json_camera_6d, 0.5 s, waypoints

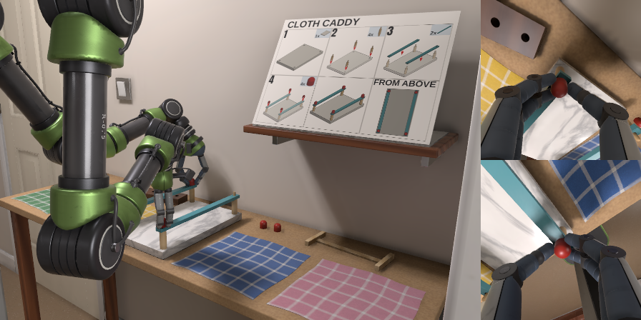R -196 151 1044, 0 97 24, 37 23 -90, 13, tips 0 -16 145, 12 13 147, -12 15 146. L -161 67 1379, 0 97 25, 100 2 -8, 13, tips 0 16 145, 12 -15 147, -12 -14 146. Base. Camera 501, 1 -97 -24
{"right": {"position": [-0.196, 0.151, 1.044], "rotation": [0.930, -0.088, 0.357, 0.368, 0.228, -0.902], "gripper": 0.013, "thumb": [0.000, -0.016, 0.145], "index": [0.012, 0.013, 0.147], "middle": [-0.012, 0.015, 0.146]}, "left": {"position": [-0.161, 0.067, 1.379], "rotation": [0.081, -0.246, 0.966, 0.997, 0.024, -0.078], "gripper": 0.013, "thumb": [0.000, 0.016, 0.145], "index": [0.012, -0.015, 0.147], "middle": [-0.012, -0.014, 0.146]}, "base": [0.000, 0.000, 0.000]}

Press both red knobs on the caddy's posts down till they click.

{"right": {"position": [-0.196, 0.153, 1.044], "rotation": [0.930, -0.087, 0.357, 0.367, 0.228, -0.902], "gripper": 0.037, "thumb": [0.000, -0.026, 0.146], "index": [0.012, 0.027, 0.147], "middle": [-0.012, 0.029, 0.147]}, "left": {"position": [-0.161, 0.069, 1.380], "rotation": [0.081, -0.246, 0.966, 0.997, 0.024, -0.078], "gripper": 0.036, "thumb": [0.000, 0.026, 0.145], "index": [0.012, -0.026, 0.147], "middle": [-0.012, -0.029, 0.146]}, "base": [0.000, 0.000, 0.000]}
